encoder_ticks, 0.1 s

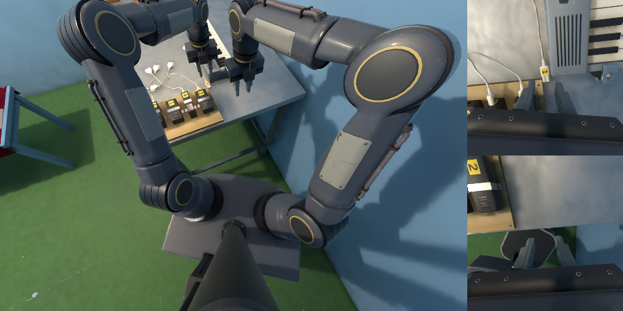R joints -36 41 5 75 -19 78 13, 448 59 133, 0 0 -100, 57 -82 0, 34. L joints -1 37 4 72 -25 72 35, 567 235 78, 3 2 -100, 40 -92 0, 33. Torso joints 384. Camera 28 11 571, 35 7 -93, 19 -98 0
1635,2513,2110,2903,1833,2938,2191,34,2036,2470,2093,2868,1767,2868,2450,33,384

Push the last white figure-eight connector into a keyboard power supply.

1635,2513,2110,2903,1833,2938,2191,34,2042,2482,2089,2886,1765,2839,2453,33,384
